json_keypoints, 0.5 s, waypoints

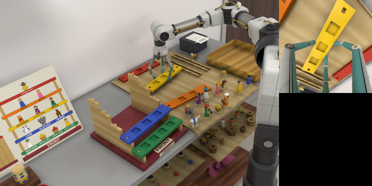R 564 -444 51, 0 0 -100, 93 -38 0, 65, tips 0 -46 199, 30 18 199, -30 19 199. Base. Camera 101 1021 1028, 31 -76 -57, -94 -32 -9
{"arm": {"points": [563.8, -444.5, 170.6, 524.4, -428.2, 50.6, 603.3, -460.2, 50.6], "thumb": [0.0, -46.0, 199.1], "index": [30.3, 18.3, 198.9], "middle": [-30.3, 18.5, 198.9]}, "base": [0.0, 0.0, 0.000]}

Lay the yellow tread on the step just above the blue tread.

{"arm": {"points": [564.6, -409.2, 332.0, 532.7, -395.5, 212.0, 596.6, -422.1, 212.0], "thumb": [0.0, -28.0, 196.5], "index": [29.7, 6.6, 197.7], "middle": [-29.1, 6.6, 197.6]}}
